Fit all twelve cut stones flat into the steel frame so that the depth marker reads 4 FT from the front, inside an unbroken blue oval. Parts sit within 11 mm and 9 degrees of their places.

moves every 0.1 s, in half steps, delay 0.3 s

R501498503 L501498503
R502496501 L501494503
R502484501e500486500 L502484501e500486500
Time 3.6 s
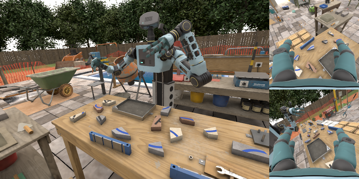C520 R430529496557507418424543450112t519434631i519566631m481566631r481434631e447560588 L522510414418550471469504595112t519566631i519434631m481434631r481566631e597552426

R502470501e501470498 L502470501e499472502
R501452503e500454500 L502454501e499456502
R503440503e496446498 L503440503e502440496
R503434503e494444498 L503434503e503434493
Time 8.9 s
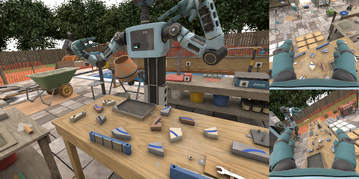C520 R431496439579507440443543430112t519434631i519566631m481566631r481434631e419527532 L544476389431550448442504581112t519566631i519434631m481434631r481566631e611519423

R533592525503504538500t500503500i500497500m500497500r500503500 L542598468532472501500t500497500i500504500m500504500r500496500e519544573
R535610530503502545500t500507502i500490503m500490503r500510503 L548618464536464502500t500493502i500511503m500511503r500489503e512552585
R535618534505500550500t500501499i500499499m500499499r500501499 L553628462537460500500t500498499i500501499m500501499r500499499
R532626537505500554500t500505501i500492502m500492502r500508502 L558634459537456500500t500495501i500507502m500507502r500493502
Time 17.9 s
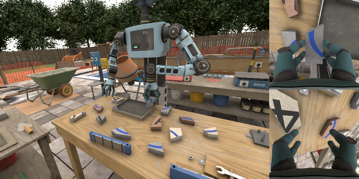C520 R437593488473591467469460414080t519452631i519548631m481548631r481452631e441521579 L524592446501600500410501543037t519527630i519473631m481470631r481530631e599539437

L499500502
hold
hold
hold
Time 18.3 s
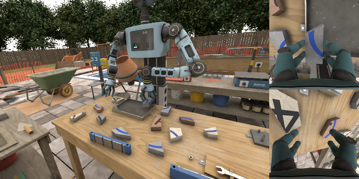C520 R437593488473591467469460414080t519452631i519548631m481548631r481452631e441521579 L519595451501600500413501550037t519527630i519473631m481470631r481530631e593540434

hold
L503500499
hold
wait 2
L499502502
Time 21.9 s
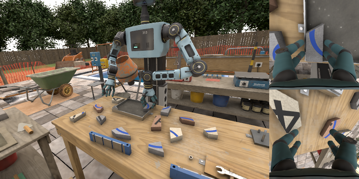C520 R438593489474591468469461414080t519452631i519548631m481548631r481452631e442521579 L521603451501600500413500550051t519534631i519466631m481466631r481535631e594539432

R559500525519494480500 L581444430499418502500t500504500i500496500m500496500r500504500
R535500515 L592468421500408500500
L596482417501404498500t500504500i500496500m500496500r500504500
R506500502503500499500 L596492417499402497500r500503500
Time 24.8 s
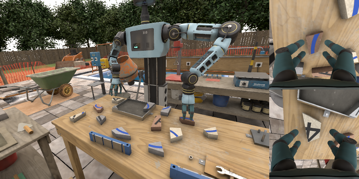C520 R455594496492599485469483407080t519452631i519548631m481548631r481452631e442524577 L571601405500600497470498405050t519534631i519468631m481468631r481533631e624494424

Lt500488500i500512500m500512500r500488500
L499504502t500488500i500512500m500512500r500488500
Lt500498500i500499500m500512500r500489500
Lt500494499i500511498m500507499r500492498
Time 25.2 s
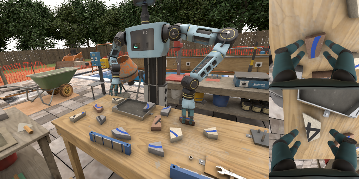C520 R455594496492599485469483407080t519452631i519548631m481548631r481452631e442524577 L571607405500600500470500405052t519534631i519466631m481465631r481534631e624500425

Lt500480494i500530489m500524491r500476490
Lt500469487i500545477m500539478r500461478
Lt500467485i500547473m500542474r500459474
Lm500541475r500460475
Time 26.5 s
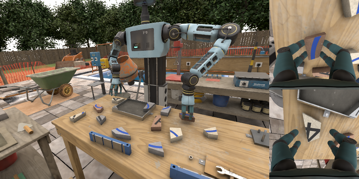C520 R455594496492599485469483406080t519452631i519548631m481548631r481452631e442524577 L570600406500600500469500405039t519527630i519472631m481476631r481521630e624495424

L407484598500518500500
L404492599500518500500
L404494599500518500500
L404496600502518501500
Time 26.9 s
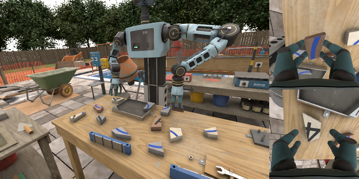C520 R455594496492599485469483407080t519452631i519548631m481548631r481452631e442524577 L558591419500600500461500408039t519527630i519472631m481476631r481521630e624496424

L404498600502518501500
L404498600500518500500
L405498601500520500500e401598530
L405500601500520500500e388576507
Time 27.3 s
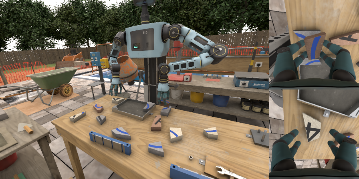C520 R455594496492599485469483406080t519452631i519548631m481548631r481452631e442524577 L541590435501600500452500413039t519527630i519472631m481476631r481521630e617519430

L406502599502518501500e379556488
L414508590502516501500e380538482
L425516579502514501500e390526482
L447524558501512503500e416510482
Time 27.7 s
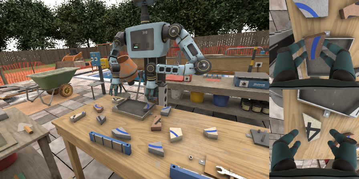C520 R455594496492599485469483407080t519452631i519548631m481548631r481452631e442524577 L525590453501600499442500419039t519527630i519472631m481476631r481521630e601537436

L467526538e442502484
R502498501 L486520518502504501500e471498488
L497510507e487498495
hold
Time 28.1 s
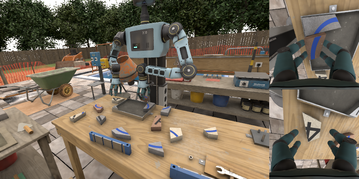C520 R454594496492599485469483407080t519452631i519548631m481548631r481452631e442524577 L512594465501600499435500424039t519527630i519472631m481476631r481521630e581543433

hold
hold
hold
L503504499
L505512498i500547473m500542475r500461477e498494488
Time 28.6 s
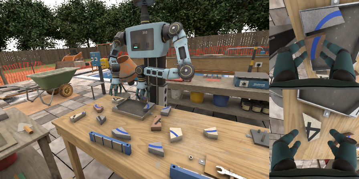C520 R454594496492599485469483407080t519452631i519548631m481548631r481452631e442524577 L511596467501600500434500425039t519527630i519472631m481476631r481521630e578543431

L505518498e494492484
L503520499e492490484
L503520499e490492487
L502522501e492494488
L504522502e492494488
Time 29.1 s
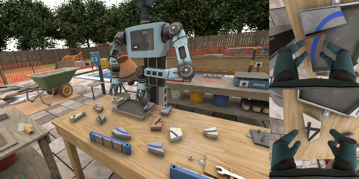C520 R454594496492599485469483407080t519452631i519548631m481548631r481452631e442524577 L511598467501600500434500425039t519527630i519472631m481476631r481521630e577542430

L506520502e494494489
L508514501
L508508501
L508506501
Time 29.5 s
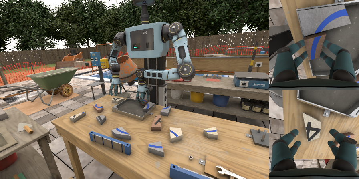C520 R454594496492599485469483407080t519452631i519548631m481548631r481452631e442524577 L511602467501600500434500425039t519527630i519472631m481476631r481521630e576541428

L504506502t500476491i500538482m500533483r500469484
Lt500491498i500514496m500512496r500489496
Lt500501500i500499500m500499500r500501500
Lt500503500i500497500m500497500r500503500
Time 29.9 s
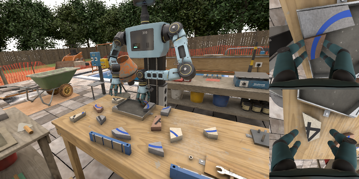C520 R454594496492599485469483407080t519452631i519548631m481548631r481452631e442524577 L512604467501600500434500425039t519527630i519472631m481476631r481521630e576540427

Lt500504500i500496500m500496500r500504500
hold
Lt500501500m500497500r500503500
Li500501500m500496500r500506500
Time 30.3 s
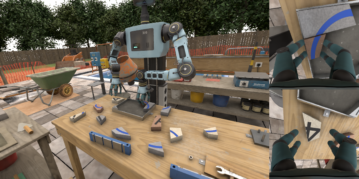C520 R454594496492599485469483407080t519452631i519548631m481548631r481452631e442524577 L512604467501600500434500425045t519530630i519469631m481473631r481524630e576540427

Li500501500
hold
hold
L503476499t500500501r500501501
L506448496t500502501i500499500m500498500r500502501
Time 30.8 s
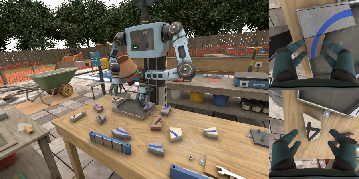C520 R454594496492599485469483407080t519452631i519548631m481548631r481452631e442524577 L512604467501600500434500425048t519532630i519467631m481469631r481530630e576540427

L519422482500494500500
L533412464500488500500t500502500i500498500m500497500r500503500
L558424435499480502500
L578442411498474504500t500502500i500497500m500497500r500503500
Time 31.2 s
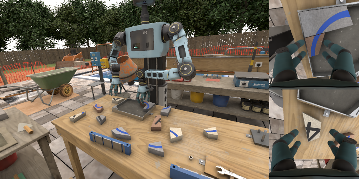C520 R454594496492599485469483407080t519452631i519548631m481548631r481452631e442524577 L512601467501600500434500425049t519533631i519467631m481468631r481532631e576540426

L594466396499470502500
R502498501500500500500 L599482390500468500500t500503500i500497500m500497500r500503500
R502500501 L599494388498468499500r500502500
L597498387498466499500t500503500i500497500m500497500r500503500
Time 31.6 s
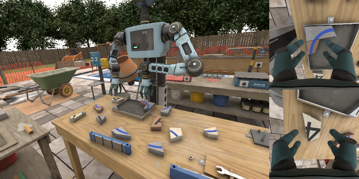C520 R454594496492599485469483407080t519452631i519548631m481548631r481452631e442524577 L520588457499600500442499418053t519535631i519466631m481465631r481535631e587533420

L597500389496466500500
L597500389493466501500t500502500i500497500m500497500r500503500
L599498390483468504500
L599498390474468506500t500502500
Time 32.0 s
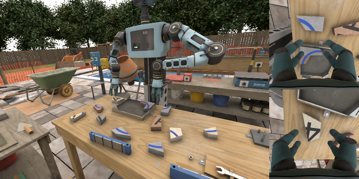C520 R455594496492599485469483407080t519452631i519548631m481548631r481452631e442524577 L537586438499600500459499409058t519538631i519463631m481463631r481537631e609515417

L597498393460468507500
L597500393453466504500
L596500395459466500500
L595500392473466497500
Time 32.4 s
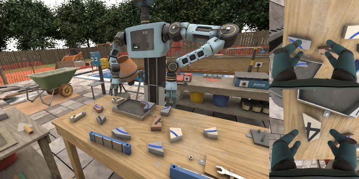C520 R455594496492599485469484407080t519452631i519548631m481548631r481452631e442524577 L554586419497600492478491403063t519539631i519461631m481460631r481540631e622494421

L594504390486466498500
L592508389492468499500
L585518401496470500500
L574526416496474500500
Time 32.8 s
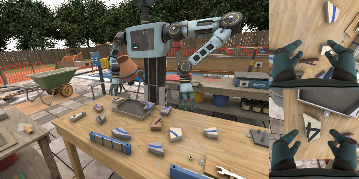C520 R455594496492599485469483407080t519452631i519548631m481548631r481452631e442524577 L571586400500595469498469405064t519540631i519460631m481460631r481540631e626482425

L553536442498482499500
L532538466498490499500
L513528486498496499500
hold
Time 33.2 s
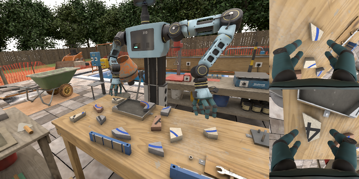C520 R455594496492599485469483407080t519452631i519548631m481548631r481452631e442524577 L586589382506594466515466407064t519540631i519460631m481460631r481540631e626479425

hold
hold
hold
hold
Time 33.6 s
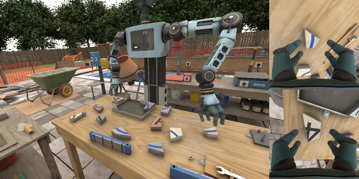C520 R455594496492599485469484406080t519452631i519548631m481548631r481452631e442524577 L590594377508594466519465408064t519540631i519460631m481460631r481540631e625483424

hold
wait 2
L501506498514500502500t500498500i500504500m500504500r500496500
L503514493530500506500t500491499i500513499m500513499r500487499
L504524486544500510500t500495500i500504500m500505500r500495500
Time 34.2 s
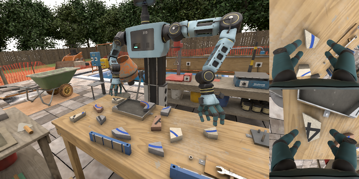C520 R455594496492599485469484407080t519452631i519548631m481548631r481452631e442524577 L590594377508594466519465408064t519540631i519460631m481460631r481540631e625483424

L503532484549500512500t500495500i500508500m500508500r500493500
L499536487541500511500t500499500i500499500m500499500r500502500
L497538492531500509500
L496538498m500497500r500502500
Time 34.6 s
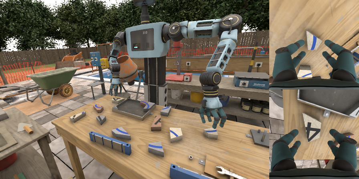C520 R455594496492599485469483407080t519452631i519548631m481548631r481452631e442524577 L591597376505598483520482404051t519534631i519467631m481467630r481532631e625486423

L499538502
L501530503
L501520503500500500500t500494500i500506500m500506500r500494500
L501510503t500488500i500512500m500512500r500488500
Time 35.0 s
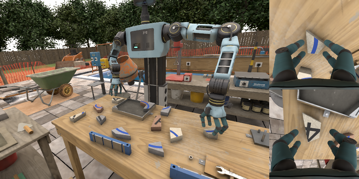C520 R455594496492599485469484406080t519452631i519548631m481548631r481452631e442524577 L590604375500600500520500402050t519533631i519467631m481467631r481533631e621495420

hold
Lt500494499i500511498m500511498r500489498
L499500502t500484494i500528489m500528490r500471489
Lt500473487i500542477m500542477r500456476
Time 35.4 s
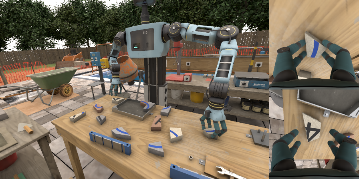C520 R455594496492599485469484407080t519452631i519548631m481548631r481452631e442524577 L590607375500600501520501402037t519526631i519472631m481472631r481528631e620498420

Lt499472486i500544474m500544474r500454472
Lt499474488i500543475
Lt498476489r500455474
hold
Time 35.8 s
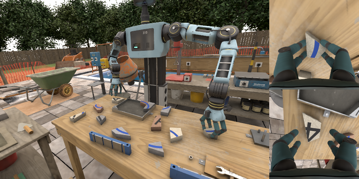C520 R455594496492599485469483407080t519452631i519548631m481548631r481452631e442524577 L590608375500600500520500402030t520522629i519475630m481474630r481527631e620498420

hold
L499478502
L497454503
L485428511
L469416522500502500500
L442424539500504500500
L418442555500506500500
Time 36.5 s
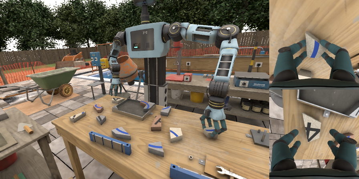C520 R455594496492599485469484406080t519452631i519548631m481548631r481452631e442524577 L590605375500600501520501402030t520522629i519475630m481474630r481526631e621496420

L399464564500506500500
L393480568500506500500
L391490569502506501500
L390496571502506501500
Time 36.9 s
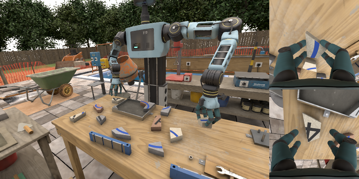C520 R455594496492599485469484407080t519452631i519548631m481548631r481452631e442524577 L582593380500600500518500402030t520522629i519475630m481474630r481526631e623488422

L390498571501508503500e468550478
L390498571499508502500
L392498572499508502500
L392498572500506500500
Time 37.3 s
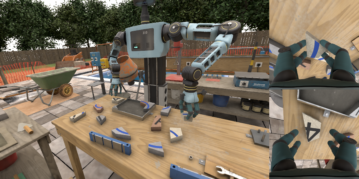C520 R455594496492599485469484407080t519452631i519548631m481548631r481452631e442524577 L564590391500600500515500401030t520522629i519475630m481474630r481526631e621494420

L392498572502506501500
L392496572502506501500
L392496572501508503500
L392498572499508502500
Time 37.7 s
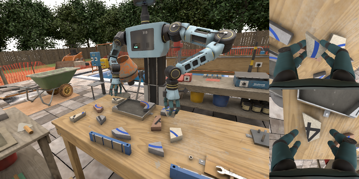C520 R455594496492599485469484406080t519452631i519548631m481548631r481452631e442524577 L545590403500600500511500401030t520522629i519475630m481474630r481526631e613504416

L393498570
L393498570500506500500
L393500570500506500500t499477490i501543475m501544474r501455473
L394502571500508500500
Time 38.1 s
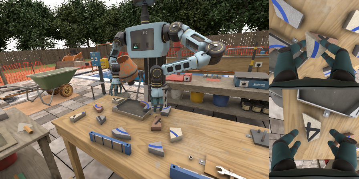C520 R455594496492599485469484406080t519452631i519548631m481548631r481452631e442524577 L526590415500600500506500400030t520522629i519475630m481474630r481526631e600517413

L403508566499506502500
L415514558501506503500
L439522542
L462524528
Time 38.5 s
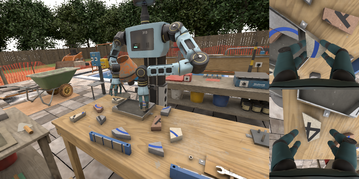C520 R454594496492599485469484407080t519452631i519548631m481548631r481452631e442524577 L507591427501600500503500400030t520522629i519475630m481475630r481527631e582528414

L484518513499502502500
L495510507
hold
hold
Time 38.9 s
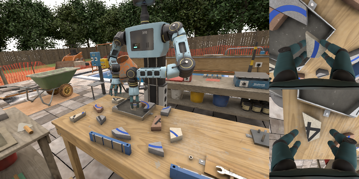C520 R454594496492599485469483407080t519452631i519548631m481548631r481452631e442524577 L494594435500600501500501400030t520522629i519475630m481475630r481527631e569533417

Lt498477491i501543475m501544474r501455473
Li501543475m501544474r501455473
R502498501 Li501543475m501544474r501455473
L504498500i501543475m501544474r501455473
Li501543475m501544474r501455473
L504498500i501543475m501544474r501455473
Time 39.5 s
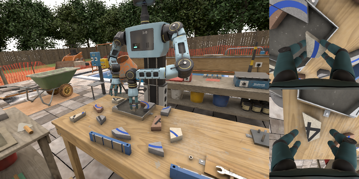C520 R454594496492599485469484407080t519452631i519548631m481548631r481452631e442524577 L493596435499600500499500400030t520522629i519475630m481475630r481527631e568534418

Li502543475m501544474r501455473
Li502543475m502544474r502455473
Li502543475m502544474r502455473
Li502543475m502544474r502455473
R500508500506500496500t500504500i500496500m500496500r500504500 L502500501i502543475m502544474r502455473
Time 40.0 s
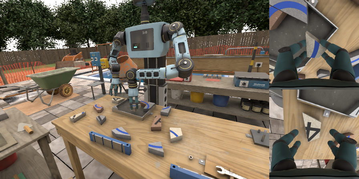C520 R454594496492599485469484407080t519452631i519548631m481548631r481452631e442524577 L494596435499600500499500400030t520522629i519475630m481475630r481527631e568533418

R498526495519500491500 L504506502498500499500i502543475m502544474r502455473
R497540492525500487500t500504500i500495500m500495500r500505500 L504512502i502543475m502544474r502455473
R498548490523500488500t500501500i500499500m500499500r500501500 L504516502i502543475m502544474r502455473
R499546493516500492500t500508500i500488500m500488500r500512500 L502520501i502543475m502544474r502455473
R501544498t500503500i500498500m500498500r500502500 L504522502i502543475m502544474r502455473
R502536501t500509499i500487499m500487499r500513499 L502522501i502543475m502544474r502455473
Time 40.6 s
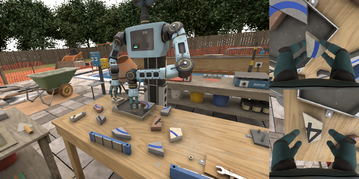C520 R454597496496600493468492406073t519455631i519544631m481544631r481456631e442528573 L494597435500600500499500400030t520522629i519475630m481475630r481527631e568534418

R503526503t500498500i500503500m500503500r500497500 L503520499500498500500i502543475m502544474r502455473
R502516501t500511500i500489500m500489500r500511500 L501518498i502543475m502544474r502455473
Rt500504500i500494500m500494500r500506500 L499514497t498477491i502543475m502544474r502455473
Rt500515497i500477495m500478495r500522495 L499510497i502543475m502544474r502455473
